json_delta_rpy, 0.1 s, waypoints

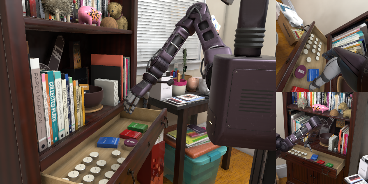R 363 -232 790, 22 -14 -97, 51 86 -1, 81, tips 12 -11 103, 18 88 105, 3 89 105, -10 90 102, -24 86 87. Camera 230 567 1062, 16 -96 -24, -99 -17 2

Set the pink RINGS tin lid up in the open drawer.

{"done": true}
